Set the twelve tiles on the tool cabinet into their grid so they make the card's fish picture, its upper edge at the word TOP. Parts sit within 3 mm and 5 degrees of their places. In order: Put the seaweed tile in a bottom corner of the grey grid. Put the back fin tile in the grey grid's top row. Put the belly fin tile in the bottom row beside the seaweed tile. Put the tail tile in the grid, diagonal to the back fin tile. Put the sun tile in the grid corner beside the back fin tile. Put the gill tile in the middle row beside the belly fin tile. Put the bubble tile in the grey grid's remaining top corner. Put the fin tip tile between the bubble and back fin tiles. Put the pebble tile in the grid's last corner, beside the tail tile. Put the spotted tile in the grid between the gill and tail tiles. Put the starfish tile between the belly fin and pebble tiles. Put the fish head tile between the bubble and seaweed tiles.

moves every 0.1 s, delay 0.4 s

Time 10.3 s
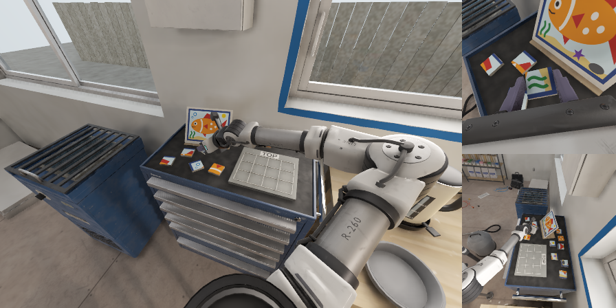C541 R472613389447565555571499570049e570551300

R511499493500521500500
R511500493500521500500
R511501492500521500500
R511500492500521500500
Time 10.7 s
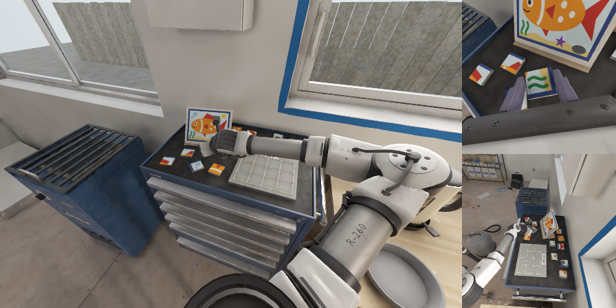C541 R477613386464564568588500547049e573556299

R511500492500520500500e488495512
R511500492500520500500e486494513
R512500492500521500500e485495514
R511500492500521500500
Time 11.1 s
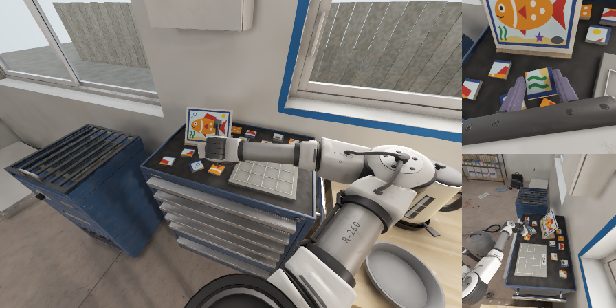C541 R482613383488564576599500515049e570558303

R511500492499520500500
R511501492499520499500
R511500492500521499500
R510500491500521500500e481492513
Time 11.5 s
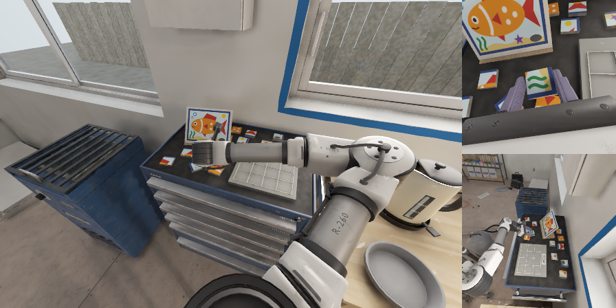C541 R487612379511564576599501486049e564556308

R511500492500520500500e482491511
R511500492500520500500e484496511
R511500491499520500500e486501511
R511501491499520500500e484495509
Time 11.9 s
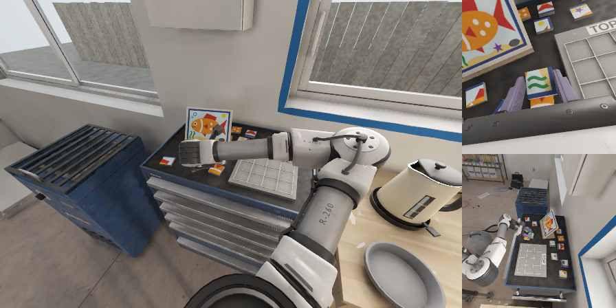C541 R491613377530564571592500462049e559556313

R511500491500521500500e482488507
R510499491500521500500e483491507
R510499491500520500500e485493506
R510501492499520500500e485488504
